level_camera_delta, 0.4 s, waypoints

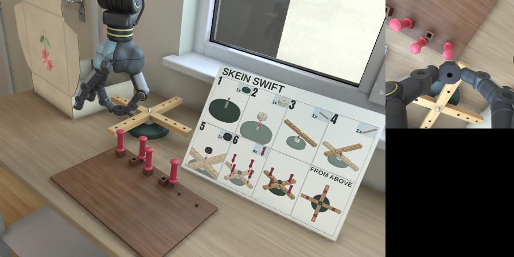R -144 402 767, 0 100 0, -98 0 20, 28, tips 0 -27 175, 30 100 174, 0 24 177, -30 95 176. Camera 560, 6 50 86, 99 -11 0

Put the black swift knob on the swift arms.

R534466594500475500485t500527489i500496502m500459478r500500500
